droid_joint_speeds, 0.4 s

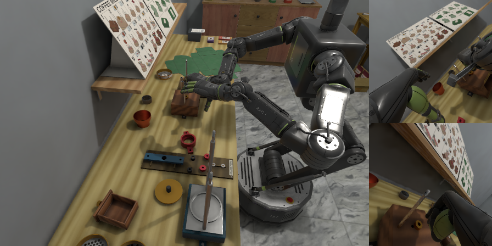R joints 71 0 -95 79 6 -108 106, 580 -6 121, 47 -29 -83, 71 -43 56, 0, tips 21 44 80, 18 45 124, 6 44 74, -10 40 66, -22 39 60. L joints 44 69 -45 122 49 -36 31, 513 214 219, 44 -24 -87, -77 41 -50, 96, tips 15 12 123, 21 -106 124, 4 -106 125, -13 -107 122, -28 -104 102. Torso joints 360. Base. Camera 455 977 760, 11 -74 -66, -99 -14 0

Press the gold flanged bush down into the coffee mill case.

[-0.05, 0.01, -0.03, -0.04, -0.05, 0.07, 0.04, 1.00, 0.000, 0.000, 0.000, 0.000, 0.000, 0.000, 0.000, 0.000, 0.000, 0.000, 0.000, 0.000, 0.000, 0.000, 0.000, 0.00, 0.00, 0.00, 0.00, 0.00, 0.00, 0.00, 0.00, 0.000, 0.000, 0.000, 0.000, 0.000, 0.000, 0.000, 0.000, 0.000, 0.000, 0.000, 0.000, 0.000, 0.000, 0.000, 0.000, 0.000, 0.000, 0.000]
